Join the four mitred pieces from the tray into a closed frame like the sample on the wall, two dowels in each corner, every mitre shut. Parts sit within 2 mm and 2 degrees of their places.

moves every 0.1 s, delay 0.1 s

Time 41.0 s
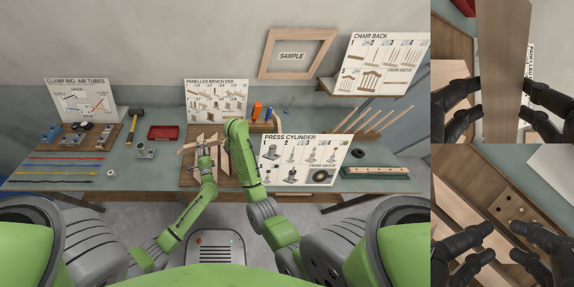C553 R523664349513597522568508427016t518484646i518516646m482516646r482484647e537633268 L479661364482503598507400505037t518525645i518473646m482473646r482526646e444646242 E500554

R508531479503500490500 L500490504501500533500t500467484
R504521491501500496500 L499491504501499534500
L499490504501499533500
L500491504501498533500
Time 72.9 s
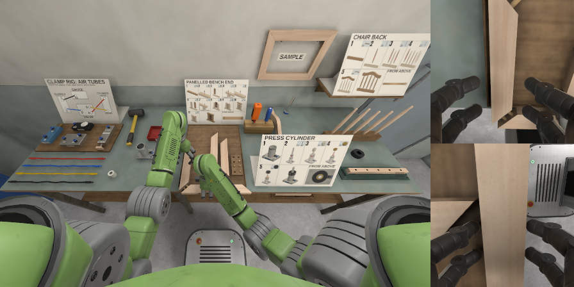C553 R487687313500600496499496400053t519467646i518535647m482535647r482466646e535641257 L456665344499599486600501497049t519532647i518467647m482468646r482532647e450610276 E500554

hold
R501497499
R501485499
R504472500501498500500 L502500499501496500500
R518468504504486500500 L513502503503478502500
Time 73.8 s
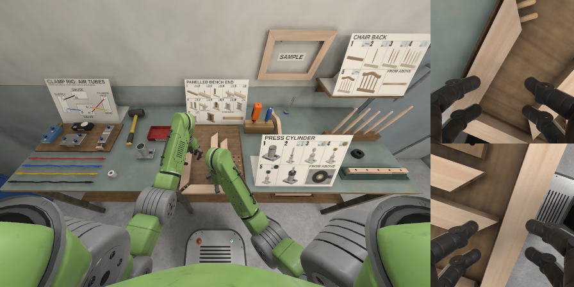C553 R503671317500600508539508408053t519466646i518535647m482535647r482466646e540636252 L467667348499600494584504554049t519532647i518467647m482468646r482532647e452616277 E500554

R556479516513456492500 L532506510507446500500
R555479516513456489500 L532507510508446499500
R555479516514456487500 L532506510508446498500
R555479516514457485500 L531506509507446496500
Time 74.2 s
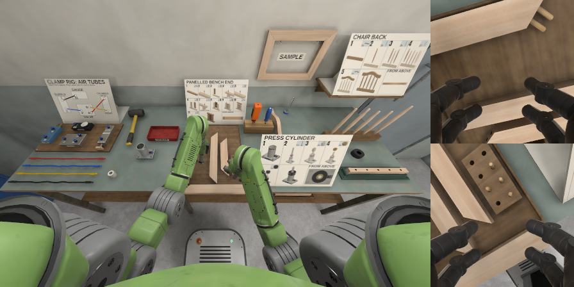C553 R529661326500596529591512460053t519466646i518535647m482535647r482466646e546633240 L482671353499600505511495599049t519532647i518467647m482468646r482532647e458625279 E500554

R552480514513461485500 L532506509507446495500
R533487509509475489500 L532506510507446494500
R513495503 L532506510507446493500
L531506510507446491500
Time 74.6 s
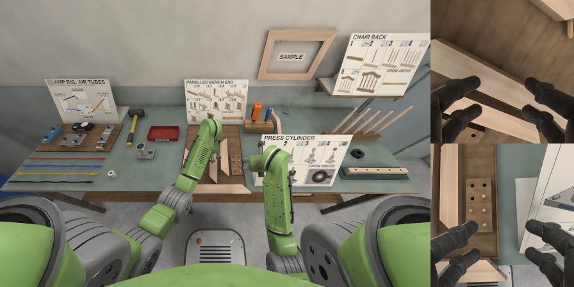C553 R543655330500591541600501498053t519466646i518535647m482535647r482466646e545632236 L494673358499599513445489583049t519532647i518467647m482468646r482532647e462628281 E500554

L531507510507447489500
L531506510508447488500
R499499499 L529505508507451489500
L518503505505469492500
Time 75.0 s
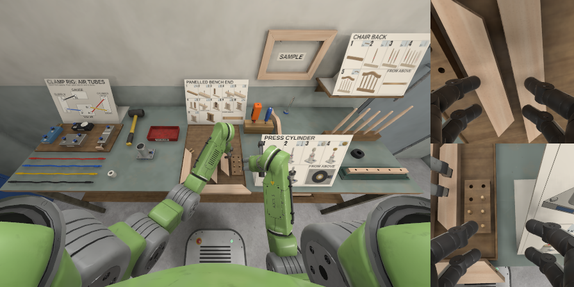C553 R543655330501591541600500498053t519466646i518535647m482535647r482466646e545632235 L508676362500597523402495520049t519532647i518467647m482468646r482532647e468630282 E500554

L506501501502488496500
hold
hold
L499499499
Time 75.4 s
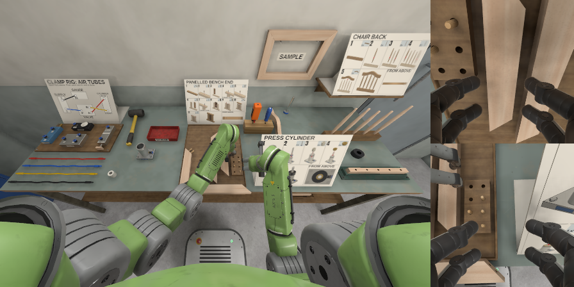C553 R543655330501591541600500497053t519466646i518535647m482535647r482466646e545632235 L511677363500597525400500501049t519532647i518467647m482468646r482532647e470630283 E500554

hold
R499499499 L499499500
R498499500
hold
hold
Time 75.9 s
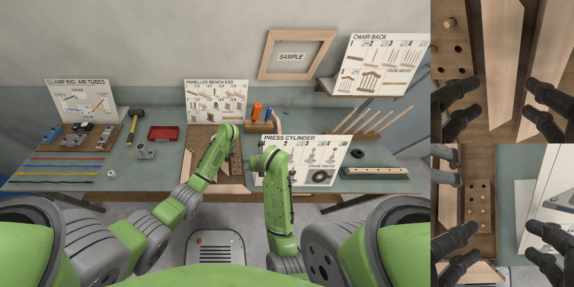C553 R542655330501591541600500498053t519466646i518535647m482535647r482466646e545632236 L511677363500597525400500502049t519532647i518467647m482468646r482532647e470630283 E500554

hold
L497508499501500490500
L496515499501500481500
L494515498500500484500
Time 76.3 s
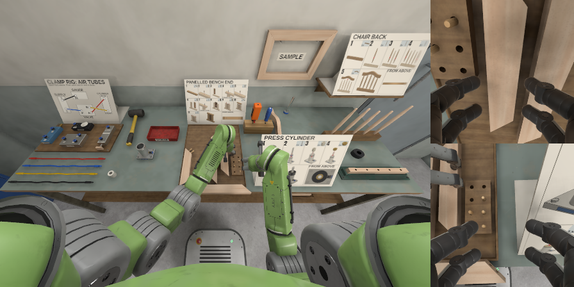C553 R542655330501591541600500497053t519466646i518535647m482535647r482466646e545632235 L510679363509596526400509502049t519532647i518467647m482468646r482532647e468632282 E500554

L494509499
L492505499
L488503499t500502500
L486500499
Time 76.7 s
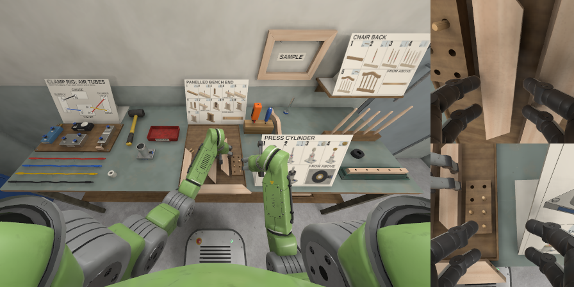C553 R543655330501591541600500497053t519466646i518535647m482535647r482466646e545632236 L507683363518595525402519502047t519531646i518467647m482468646r482532647e462636279 E500554

L487500499t500503500
L492499500
L496499499
hold
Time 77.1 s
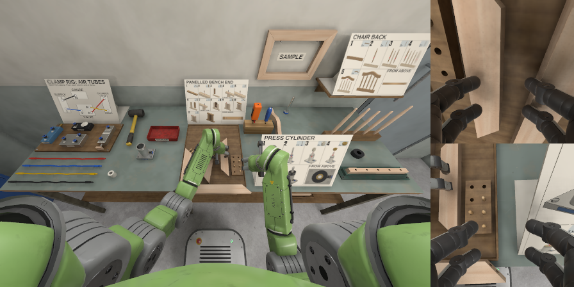C553 R543655330501591541600500497053t519466646i518535647m482535647r482466646e546632236 L504683363519595525402519502049t519532646i518467647m482468646r482532647e461636278 E500554

L500500499
hold
Lt499501501
hold
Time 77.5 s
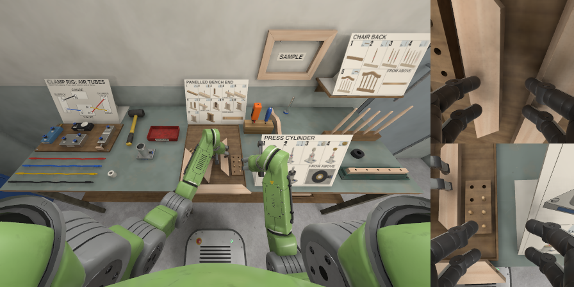C553 R542655330501591541600500497053t519466646i518535647m482535647r482466646e545632236 L504683363518595525402519502049t519533646i518467647m482468646r482532647e461636278 E500554

L503496499500499503500
L508492499500499507500
L514495500500500511500t501500500
L518503500500500514500
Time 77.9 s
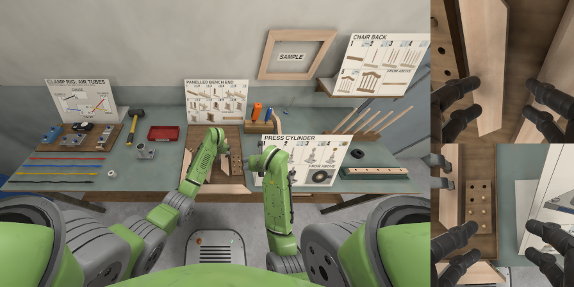C553 R543655330501591541600500497053t519466646i518535647m482535647r482466646e546632236 L506681363512596526401512501050t518533647i518467647m482468646r482532647e463635279 E500554

L513508499500500511500
L503508499
L494505499
L489502499
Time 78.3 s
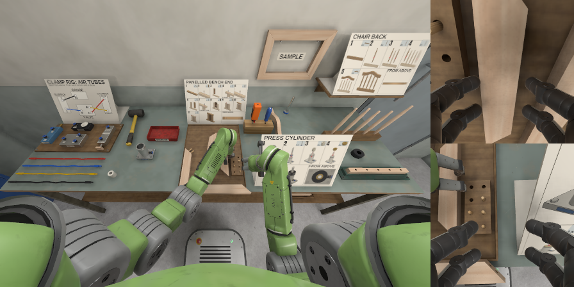C553 R542655330501591541600500497053t519466646i518535647m482535647r482466646e545632235 L509684363500597526400500501050t519533647i518467647m482468646r482532647e469632282 E500554

L490499499
L495499499
hold
Li500502500
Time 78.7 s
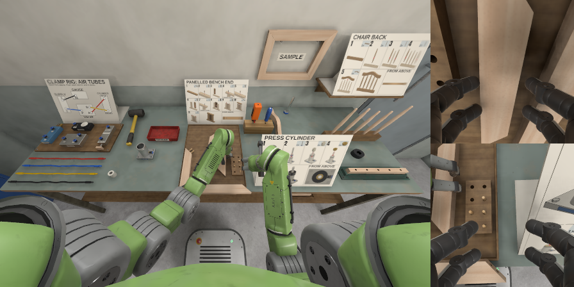C553 R543655330501591541600500497053t519466646i518535647m482535647r482466646e546632236 L507685363500597526400500501050t519533647i518467647m482468646r482532647e468633281 E500554

hold
L501504499501503500500i500501500
L503510499501506500500
L503510499500505501500
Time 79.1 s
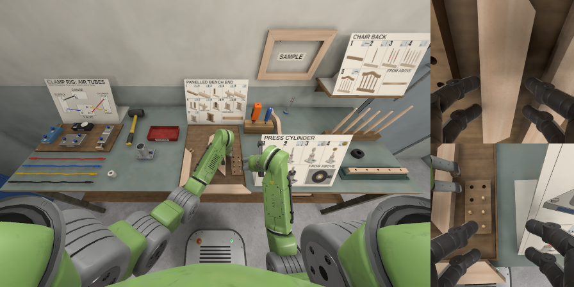C553 R542655330501591541600500497053t519466646i518535647m482535647r482466646e545632235 L507686363501597526400500504049t519533647i518468647m482468646r482532647e467633281 E500554

hold
L500500499
Li500499500
Lt500498500i500501500m500501501r500499500
Lt500494499i500505500m500505500r500495500
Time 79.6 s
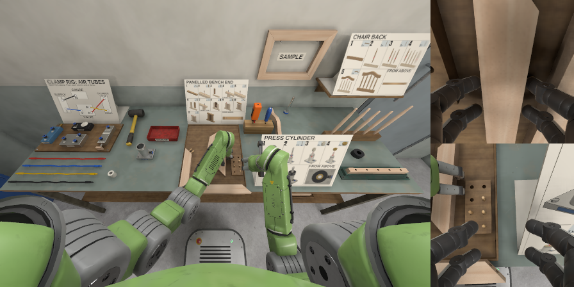C553 R542655330501591541600500497053t519466646i518535647m482535647r482466646e545632236 L508688363501597526400499507049t519533647i518468647m482468646r482532647e468633281 E500554

hold
Lt500494500i500505500m500505500r500495500
Lt499500500i500505500m500501500r500499500
Lt500491497i500515496m500515496r500486496
Lt500477491i500534486m500534486r500466486
Lt500464483i500548473m500548473r500451473
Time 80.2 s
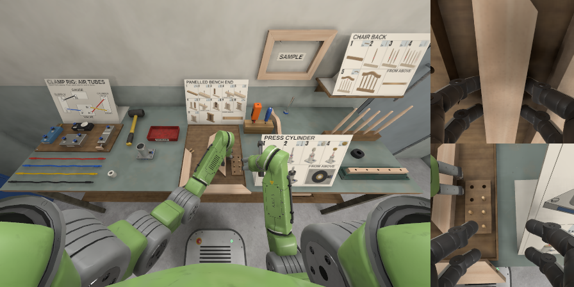C553 R542655330501591541600500497053t519466646i518535647m482535647r482466646e545632236 L508688363501597526400499507040t518528647i518472647m482472647r482528647e468633281 E500554

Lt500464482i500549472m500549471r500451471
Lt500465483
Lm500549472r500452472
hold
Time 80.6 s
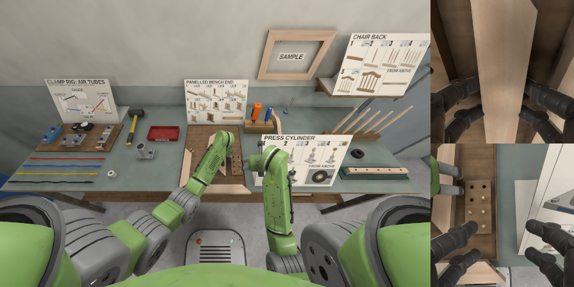C553 R542655330501591541600500497053t519466646i518535647m482535647r482466646e545632236 L508688363501597526400499507037t518526645i518473646m482473646r482526646e468633281 E500554

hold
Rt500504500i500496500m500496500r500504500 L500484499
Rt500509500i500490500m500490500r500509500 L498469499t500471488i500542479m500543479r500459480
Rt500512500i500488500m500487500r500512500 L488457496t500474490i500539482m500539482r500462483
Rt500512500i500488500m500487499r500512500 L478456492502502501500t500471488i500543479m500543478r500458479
